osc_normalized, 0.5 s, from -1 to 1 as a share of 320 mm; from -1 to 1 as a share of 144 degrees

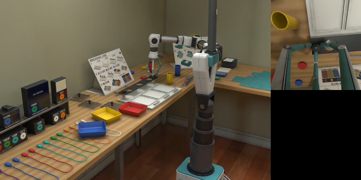R 553 -272 937, -1 0 -100, 59 80 0, 34, tips 0 -24 198, 21 12 199, -19 11 199. Base. Camera -685 2014 1794, 49 -80 -35, -85 -53 0

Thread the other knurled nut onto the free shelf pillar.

[0.000, 0.001, 0.001, 0.000, 0.000, 0.195, 0.54, 0.000, -0.006, 0.003, 0.005, 0.002, 0.000, -0.012, 0.009, 0.003, 0.000, 0.000, 0.000]
